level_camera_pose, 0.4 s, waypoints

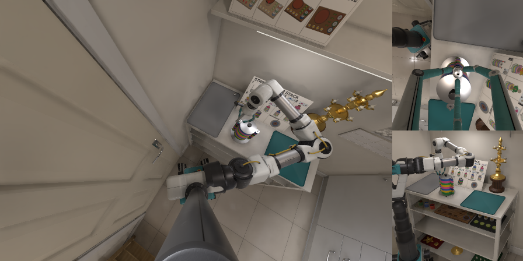R 299 821 362, 0 100 0, 79 0 62, 32, tips 0 -22 199, 20 11 200, -20 11 199. Base. Camera 1021, -1 94 33, 100 1 0
R575705340500600500579500562032t500500500i500500500m500500500 B500500500

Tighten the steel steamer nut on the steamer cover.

R575705341500600500486500599032
